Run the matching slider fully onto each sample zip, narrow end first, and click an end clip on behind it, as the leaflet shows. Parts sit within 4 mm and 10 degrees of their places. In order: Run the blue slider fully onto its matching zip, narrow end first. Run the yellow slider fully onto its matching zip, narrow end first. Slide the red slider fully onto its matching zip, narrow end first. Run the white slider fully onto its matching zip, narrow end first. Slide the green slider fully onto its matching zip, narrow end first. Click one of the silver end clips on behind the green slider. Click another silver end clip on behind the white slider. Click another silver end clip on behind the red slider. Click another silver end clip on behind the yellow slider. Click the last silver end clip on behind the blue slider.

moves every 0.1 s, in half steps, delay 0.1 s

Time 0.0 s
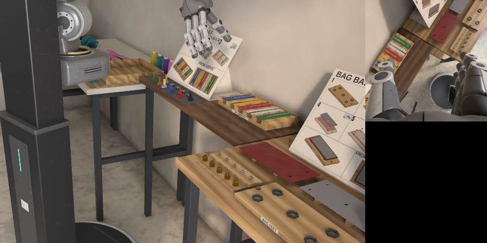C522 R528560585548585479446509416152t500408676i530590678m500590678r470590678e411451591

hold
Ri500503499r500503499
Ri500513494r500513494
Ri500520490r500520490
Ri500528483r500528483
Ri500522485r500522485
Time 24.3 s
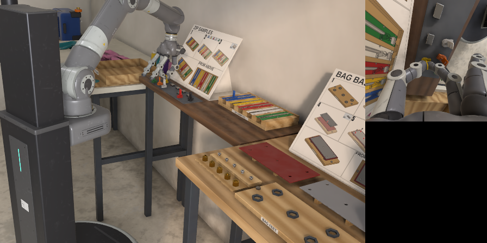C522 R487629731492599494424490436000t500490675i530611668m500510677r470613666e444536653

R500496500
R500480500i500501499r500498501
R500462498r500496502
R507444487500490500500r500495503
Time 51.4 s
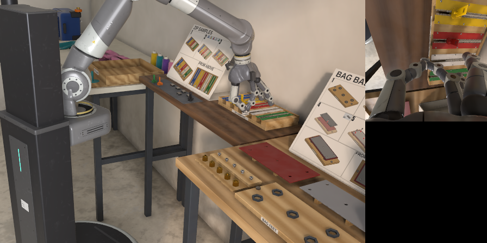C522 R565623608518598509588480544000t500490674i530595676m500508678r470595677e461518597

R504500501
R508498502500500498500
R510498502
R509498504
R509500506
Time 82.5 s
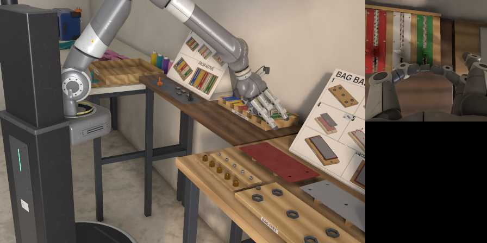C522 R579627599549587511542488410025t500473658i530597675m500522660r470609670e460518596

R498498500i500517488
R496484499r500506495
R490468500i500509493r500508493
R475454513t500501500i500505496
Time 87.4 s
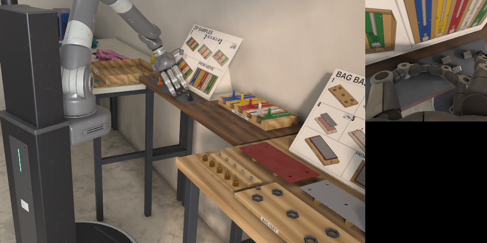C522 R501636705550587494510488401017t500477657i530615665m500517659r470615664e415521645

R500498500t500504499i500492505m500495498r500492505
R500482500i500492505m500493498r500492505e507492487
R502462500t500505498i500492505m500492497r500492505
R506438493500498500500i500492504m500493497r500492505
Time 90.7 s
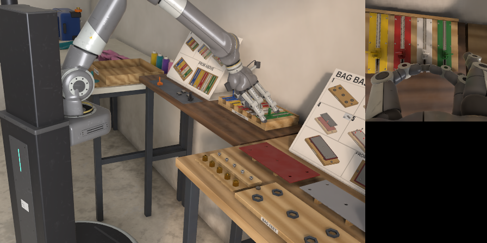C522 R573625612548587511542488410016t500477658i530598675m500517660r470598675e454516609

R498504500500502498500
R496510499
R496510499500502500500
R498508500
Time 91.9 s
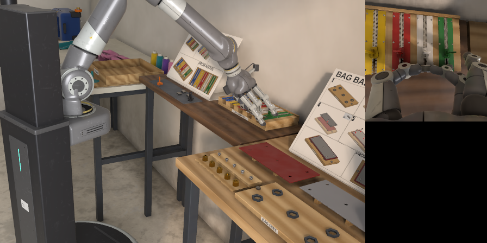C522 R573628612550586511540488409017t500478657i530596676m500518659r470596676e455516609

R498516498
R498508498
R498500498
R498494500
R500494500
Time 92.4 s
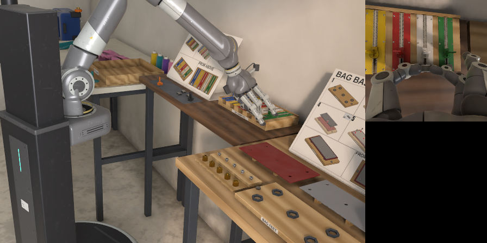C522 R573628612549586511541488409016t500478658i530595676m500518660r470595676e455516609

R500494500
Rt500507496m500488494
hold
Rt500506497m500491495
R500496500t500502499m500497498
R500498500t500499500m500501500
Rt500498500m500503500
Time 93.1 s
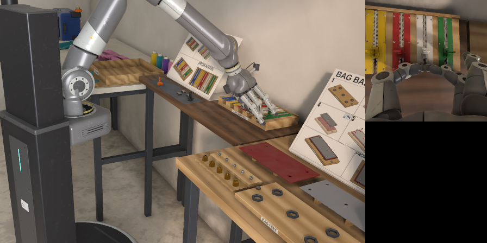C522 R572628612549586511541488409016t500478658i530595676m500517661r470595676e454516609

Rt500496500m500504500
Rt500493500i500507497m500508500r500507497
Rt500495500i500517491r500517491
Ri500520488m500505499r500520488
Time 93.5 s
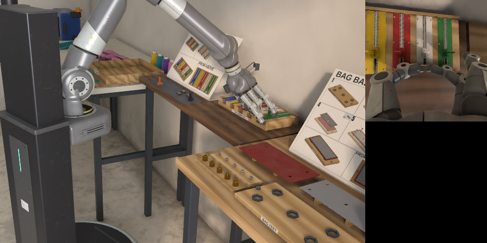C522 R573627612549586511541488409023t500474658i530596676m500521661r470596676e454516609

Ri500519487r500520486
R498498500i500514489r500513490
R496486497i500510492r500509492
R490468498t500501500r500505496
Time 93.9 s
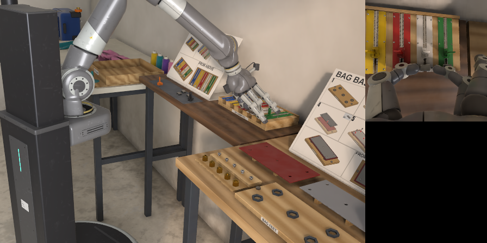C522 R572627612549586511541488409031t500471658i530618662m500526660r470619662e454516609

R475456513r500504497
R457454532i500502499
R445470560498504502500
R436490581498506502500
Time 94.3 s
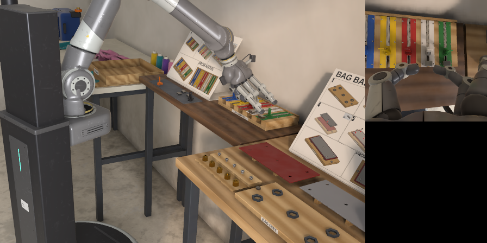C522 R567619615549586511541488409031t500472658i530624657m500526660r470625657e446512609

R432502594500506502500e449486508
R429504596500508500500e456486493
R432502592500508500500e461490500
R434502593500508502500e462494515
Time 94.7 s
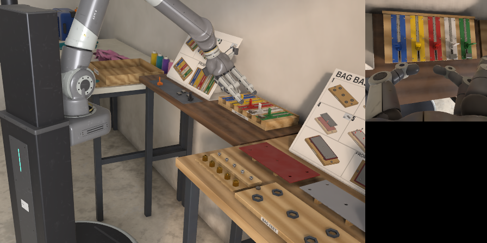C522 R552618633550586508536488407030t500472658i530625657m500526660r470625657e434509610

R434502591500508502500
R435502589500508502500
R432502592500508500500
R431502596500508500500
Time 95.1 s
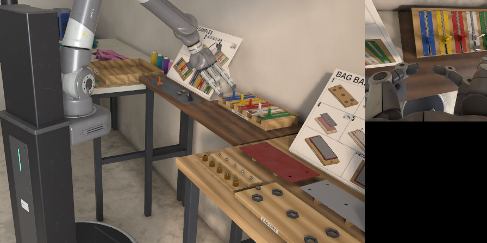C522 R538618654550587505530488405030t500472658i530625657m500526660r470625657e426508614

R429504596500508500500
R429506596500508502500
R432514592500506502500
R437520589500506500500
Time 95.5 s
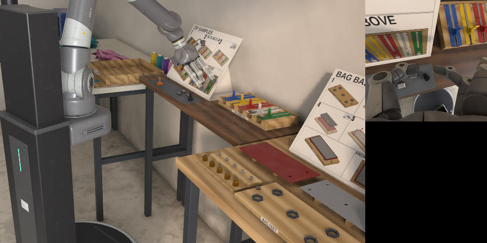C522 R522619674550587502524488404030t500472658i530625657m500526660r470625657e419509622

R446530575500504500500
R460536555500502500500
R478536530
R489528514
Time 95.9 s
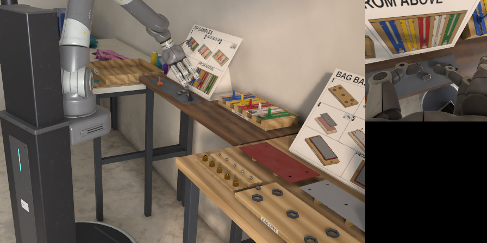C522 R510625691550587499521487403030t500472658i530625657m500526660r470625657e414514633

R495520505
R498514502
hold
R500502500
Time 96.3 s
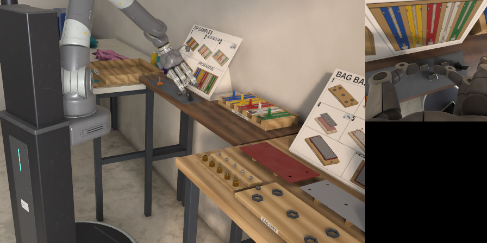C522 R509630693550587500521488403030t500472658i530625657m500526660r470625657e413516637

hold
hold
R500502500
R498512500
R498522500
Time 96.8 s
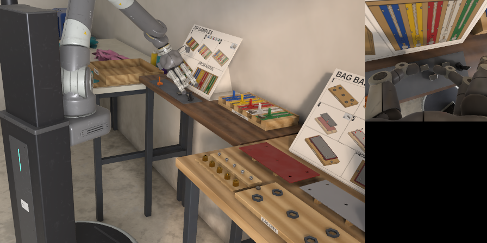C522 R509631693550587500521488403030t500472658i530625657m500526660r470625657e413516637

R498524500
R500520500t500504500m500496500
R500514500t500505500m500495500
R500508500m500495500
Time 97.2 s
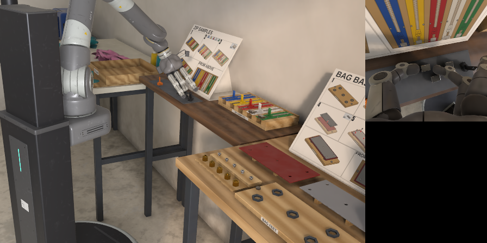C522 R508635693550587500521488403027t500474658i530625657m500525660r470625657e413518640

R500504500t500503500m500495500
Rt500503500m500495500
Rm500495500
Rt500500499m500499500
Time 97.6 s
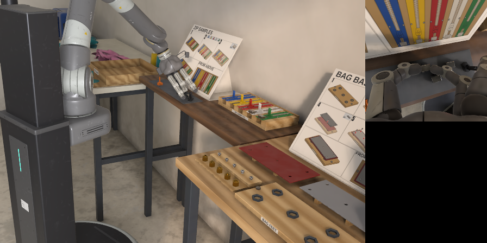C522 R508636693550587500521488403019t500477658i530625657m500519660r470625657e413518641

Rt500501498i500498501m500496498r500499501
Rt500504497i500495504m500492496r500495504
Rt500506497i500493506m500490495r500491508
Ri500492506m500490495
Rt500505498i500492506m500492497r500492506
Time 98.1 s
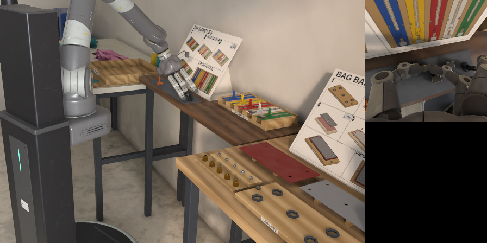C522 R508636693550587500521488403018t500477658i530620661m500519660r470619662e414518641

Rt500503499i500492506m500495498r500492506
R500496500i500492505r500493505
R500482500t500504498i500492505m500494497r500493505
R500464498i500492505m500493497
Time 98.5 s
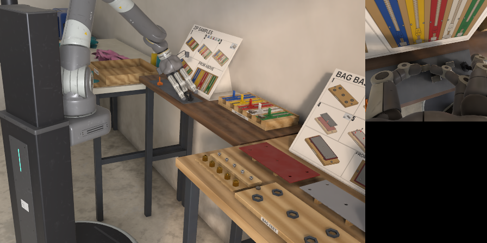C522 R508635693550587500521488403017t500477658i530609668m500517660r470611668e413518640

R504440493i500492505m500495498r500496502
R511426486500498502500i500492504r500499500
R534444456500496502500i500495502r500499500
R558472426500496500500t500504498i500496502m500494497r500496502
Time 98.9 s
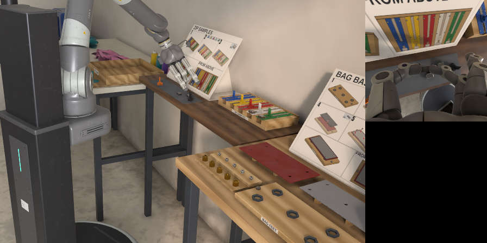C522 R510622690549587501522488403016t500478658i530600674m500517660r470606671e413514633

R569492410500494500500t500505498i500497501m500492497r500494503
R573500403500492500500m500491496r500493503
R574502399500492500500t500506497i500498501r500494503
R573502401500492500500t500507496i500499501m500490494r500494503
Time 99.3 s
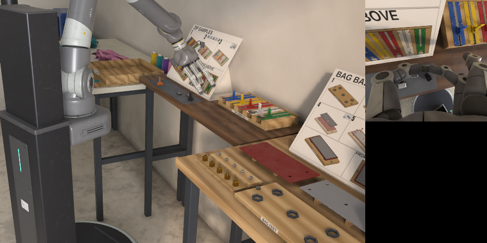C522 R526621670549587503527488405016t500477658i530596675m500517660r470599674e420510623

R571502402500494498500m500490495
R571502404500494498500t500508496m500489495
R571502404500492500500e535504487
R573502401500492500500e537508499
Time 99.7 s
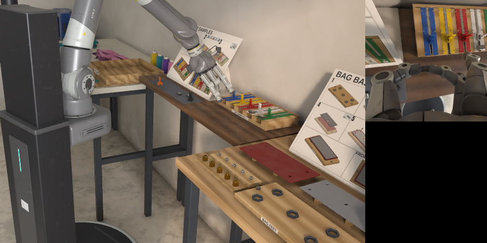C522 R541621649549587506533488406016t500477658i530595676m500517660r470595676e428509616

R575504405500492500500e544512503
R574504407500494498500e548514504
R566506426500496498500e549516502
R555508450
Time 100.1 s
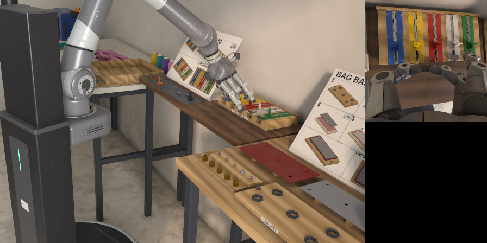C522 R558622628549587508537488408016t500478658i530595676m500517660r470595676e438511616

R541510478
R527512499t500507497i500499500m500490495
R513512509t500506497m500491496r500499500
R505508505t500504498m500494497
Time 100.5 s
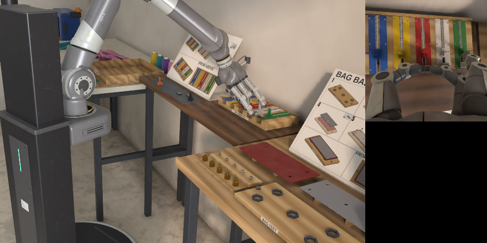C522 R566625625549587509538488408016t500478658i530594676m500517660r470595676e446515617

R502504502i500502499r500502499
Ri500504498r500504498
R500502500i500505498r500505498
hold
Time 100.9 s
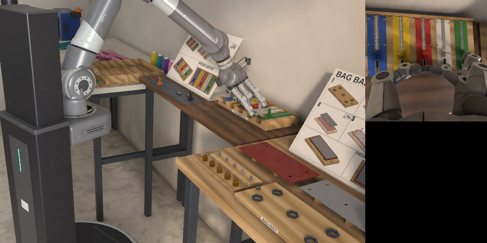C522 R566626625549587509538488408016t500478658i530596675m500517660r470596675e447515617

hold
hold
R500504502
R502508502500498500500
R500510500
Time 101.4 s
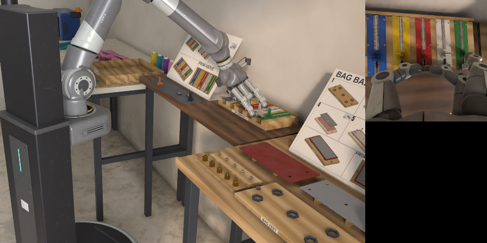C522 R566626625549587509538488408016t500478658i530599674m500517660r470599674e448515617

R500510500
R500512500t500504498i500498501m500492496r500498501
R500516500t500505498i500496502m500490495r500497501
R500518500i500496502m500489495r500497501
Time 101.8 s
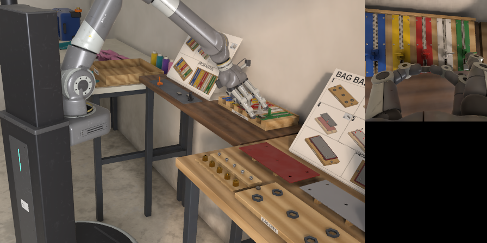C522 R567627625550586509538487409016t500478658i530600674m500518661r470599674e448516617

R500522500t500506498m500488494r500497501
R500526500t500507498i500496501
R500528500t500507498i500497501
hold
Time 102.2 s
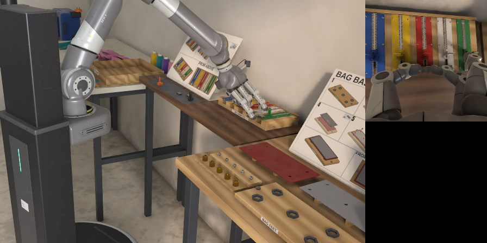C522 R567628625550586509538488408017t500478657i530598675m500519660r470595676e449516617

hold
R498516498
R498508498
R498502498
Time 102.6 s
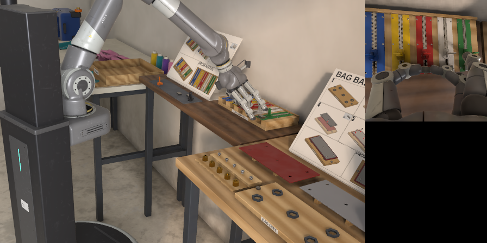C522 R567628625550586509538488408017t500478657i530595676m500519659r470595676e449516617

R500494500
R500494500t500507497i500499501
hold
hold
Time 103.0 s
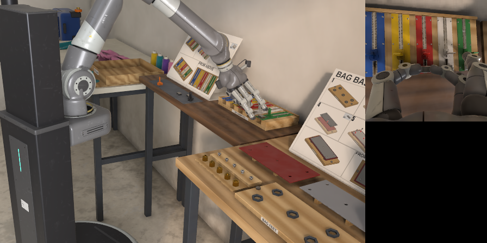C522 R566628625549587509538488408016t500478658i530595676m500518661r470595676e449516617

R500498500t500504498m500494497
Rt500501500i500501499m500499500
Rt500498500m500502500
R500500500t500497500m500503500
Rt500495500m500505500
Rt500494500i500511495m500507500r500511495
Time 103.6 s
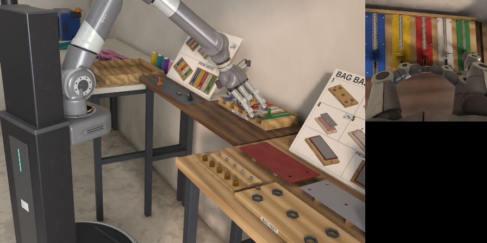C522 R567628625549587509538488408018t500477658i530595676m500519661r470595676e448516617

Rt500496500i500520489r500520489
Ri500520488r500520488
Ri500519487r500515489
R499492494i500518487m500500499r500511491
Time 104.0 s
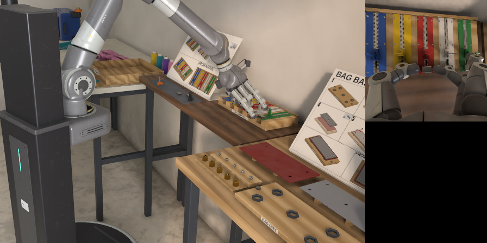C522 R566628626549587509539488409030t500472658i530603672m500526661r470612667e449516617

R495476495i500515488r500508493
R481462502500502500500i500508494
R461454519500504502500i500504497r500503498
R443458541500506502500r500502499
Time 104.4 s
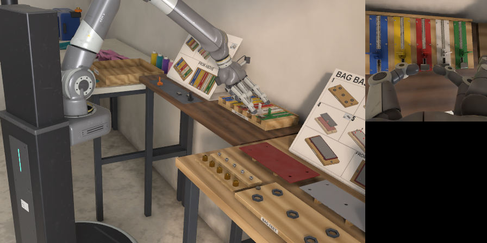C522 R565623625549587509538488408030t500472658i530625657m500525660r470623658e445514616

R427478567500508502500e438478495
R420496580498510502500e445482491
R425502578498512502500e454488495
R427502579500514502500e462492498
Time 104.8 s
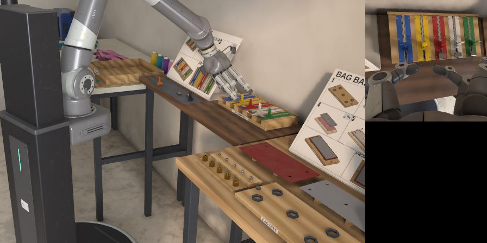C522 R550618637549587506533488406030t500472658i530625657m500525660r470625657e432509615

R427502577500514502500e463496509
R425502577500514502500e461498519
R422502580500514502500e463502523
R417504585500516502500
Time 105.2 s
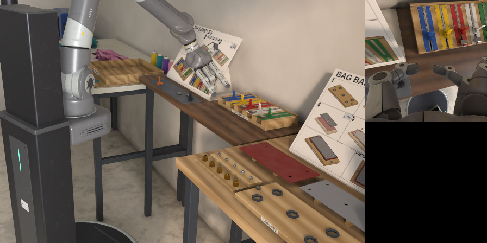C522 R533618654549587501523488403030t500472658i530625657m500525660r470625657e423508616

R414508591500516502500
R412514590500514502500
R420524584500512502500
R436534564500508502500
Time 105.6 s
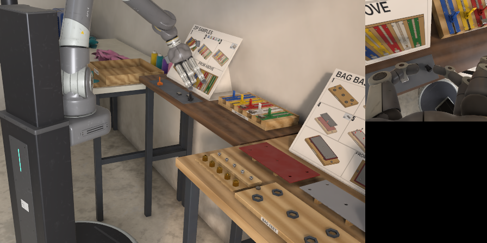C522 R515620673548588495511489401030t500472658i530625657m500525660r470625657e414510624

R453538548500506502500
R474536527
R489528512
R498520502
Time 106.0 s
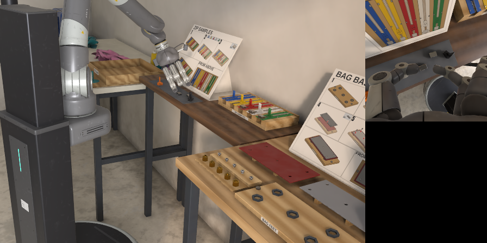C522 R504627684547588492506488401030t500472658i530625657m500525660r470625657e409514633

R500510498
R500504500
R500502500
hold
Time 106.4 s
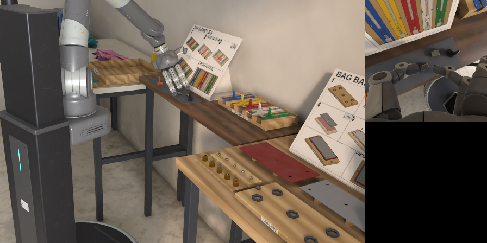C522 R503630685547588493506488401030t500472658i530625657m500525660r470625657e409515635

hold
R498512500
R498522500
R498524500
R500518500t500505500m500496500
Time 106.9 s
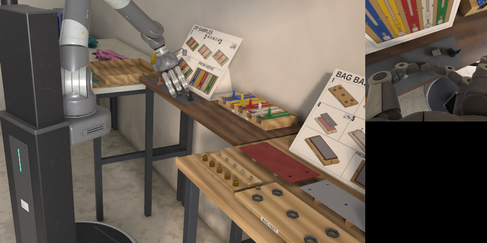C522 R503633685547588493506488401030t500472658i530625657m500525660r470625657e410516636

R500514500m500495500
R500510500
Rt500504500m500495500
Rm500495500
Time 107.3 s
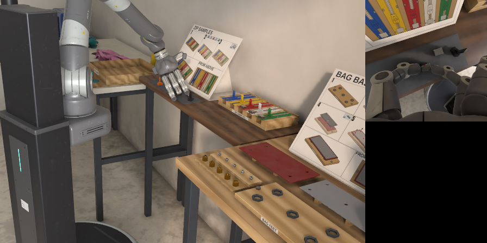C522 R503636685547588493507488401022t500476658i530625657m500521660r470625657e410517639

Rt500498499m500499500
Rt500501498i500498501m500496498r500499501
Rt500503497i500495504m500492496r500495504
Rt500506497i500493506m500490495r500491508
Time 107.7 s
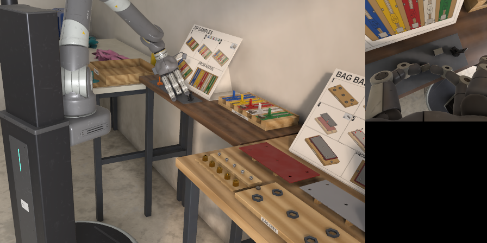C522 R503636685547588493507488401020t500476658i530623658m500520660r470624657e410517638

Ri500492506
Rt500507497i500492506m500489495r500492506
Rt500508497i500492506r500492506
Ri500492505r500492506
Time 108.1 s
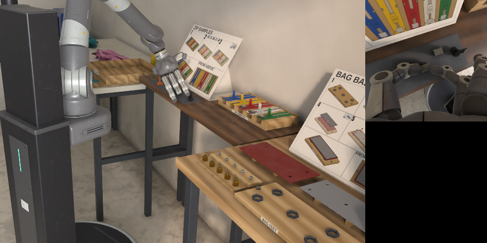C522 R503636685547588493507488401020t500476658i530614665m500519660r470614666e410517639

R500498500i500492505r500492505
R500484500i500492505r500496503
R502464500i500492505
R505440497500498500500i500492505r500498501
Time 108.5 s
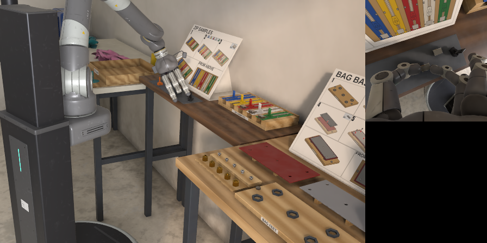C522 R503634685547588493506488401020t500476659i530605671m500519660r470607671e410516638

R511428488500496500500i500493503r500500499
R533444466500492500500
R559470443500490500500
R578490426500486500500t500507496i500498501
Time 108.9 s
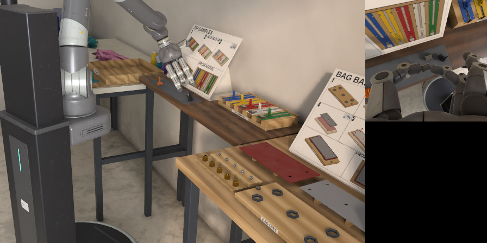C522 R508621680547588495511489401020t500476659i530597675m500519660r470602674e411511628

R584500417500484500500
R585504415500482500500
R584504417500482500500
R582502419500484500500e537500487
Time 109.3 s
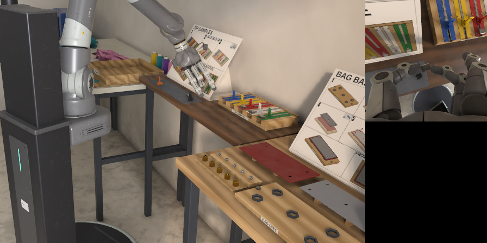C522 R527621662547588501524488404020t500476659i530595676m500519660r470602674e420509620

R580502420500484498500e535506499
R579502422500484498500e540510506
R584502421500486500500e549514510
R576506436500490500500e554516507
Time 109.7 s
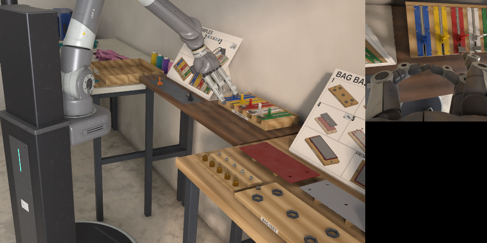C522 R545621645547588506535488407020t500476659i530595676m500519660r470602674e429510619

R566508456500494498500e553516503
R547510479500496498500e540514504
R529514500
R514512509
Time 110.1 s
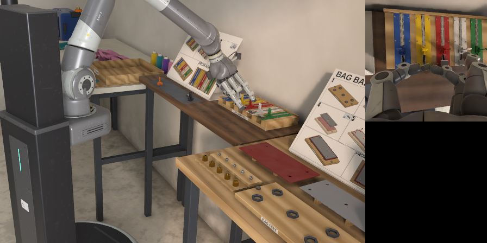C522 R558624636546588508539488409020t500476659i530595676m500519660r470602674e440513621

R507508507
hold
R500504500
hold
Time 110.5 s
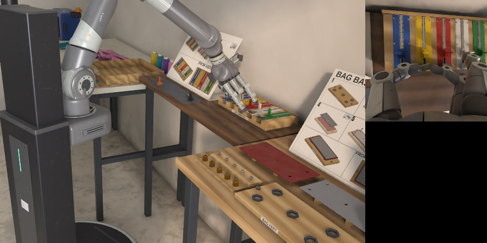C522 R559625638546588508539488409020t500476659i530595676m500519660r470602674e442515622

hold
hold
R500504502
R498508500
R498510500
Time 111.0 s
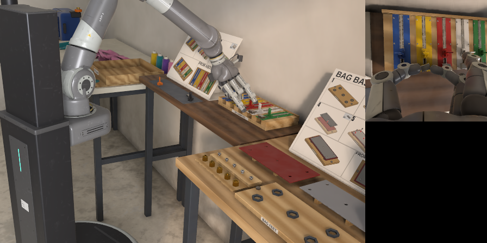C522 R559626638547588509539488409020t500476659i530595676m500519660r470602674e442515622

R500510500
R500510500
R500512500
R500518500
